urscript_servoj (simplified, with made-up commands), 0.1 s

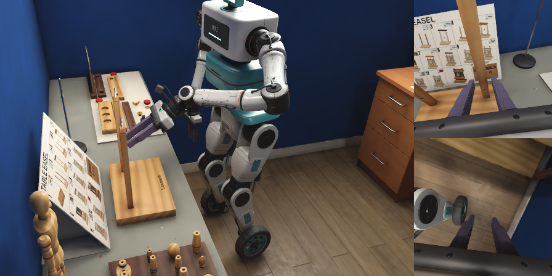R joints -30 41 -36 83 -164 36 -141, 70 -340 486, 0 0 -100, 0 -100 0, 42. L joints 70 60 -87 113 -154 45 -114, 611 229 962, 81 -18 -56, -22 -98 0, 42. Torso joints 392. Base. Camera 954 1382 1728, -42 -73 -54, -88 48 3
right: servoj([-0.5254, 0.7173, -0.6333, 1.4521, -2.8566, 0.6221, -2.4687])
right: rq_move(170)
left: servoj([1.2298, 1.0546, -1.5201, 1.9677, -2.6912, 0.7811, -1.9967])
left: rq_move(171)
set_torso([0.392])
set_base([0.000, 0.000, 0.0000])

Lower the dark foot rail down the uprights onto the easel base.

right: servoj([-0.5246, 0.7167, -0.6337, 1.4507, -2.8562, 0.6217, -2.4693])
left: servoj([1.2772, 1.1006, -1.5344, 2.0411, -2.5744, 0.8227, -2.0731])
left: rq_move(217)
set_base([0.000, 0.000, -0.0001])
